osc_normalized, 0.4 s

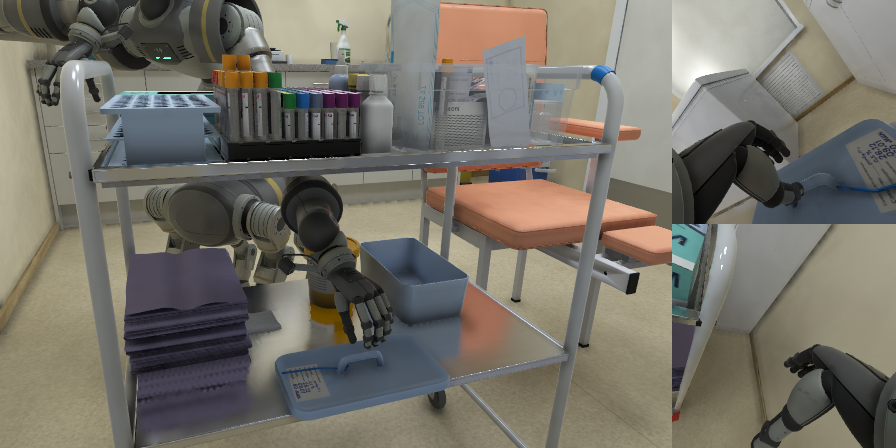R 597 28 837, -1 0 -100, 100 0 -1, 81, tips 13 -10 103, 18 89 104, 3 90 105, -11 90 102, -24 88 86. L 658 692 499, 19 29 -94, -48 -80 -34, 35, tips 13 -16 104, 17 -63 105, 3 -63 105, -11 -64 102, -23 -66 92. Camera 1286 944 910, -86 -41 -31, -43 90 1

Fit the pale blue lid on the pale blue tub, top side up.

[0.000, 0.000, 0.000, 0.000, 0.000, 0.000, -1.00, 0.000, 0.000, 0.000, 0.000, 0.000, 0.000, 0.000, 0.000, 0.000, 0.000, 0.000, 0.000, 0.000, 0.000, 0.000, -0.002, 0.016, -0.191, -0.012, -0.019, 0.072, 0.45, 0.000, -0.033, 0.000, 0.000, 0.037, 0.000, 0.000, 0.050, 0.000, 0.000, 0.044, 0.000, -0.001, 0.050, 0.000]
